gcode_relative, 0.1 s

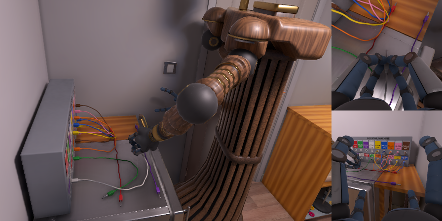R 318 -180 155, 88 45 17, 44 -59 -68, 195, tips 0 -110 179, 109 0 179, 0 109 179, -109 0 179. L 494 147 77, 46 -56 -69, -23 -83 51, 13, tips 0 14 176, 12 0 175, 3 -19 177, -18 3 177. Base. Camera 485 1170 810, -11 -88 -45, -99 7 10

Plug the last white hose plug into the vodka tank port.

T2 G91 G1 X1.8 Y0.4 Z4.1 A-0.1 B0.1 C0.5 S0.0
